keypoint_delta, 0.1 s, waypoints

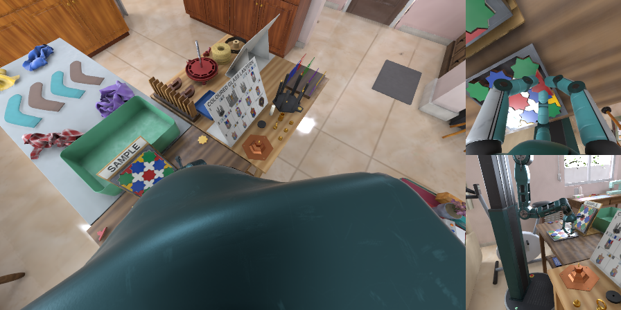R -207 767 190, -3 100 3, 100 3 -4, 15, tips 0 -18 151, 10 6 152, -15 9 151. Base. Camera 820, 0 91 41, 100 0 0

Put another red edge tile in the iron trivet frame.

R499503500521501496492499495t501505498i489493493m510499497 B500500500
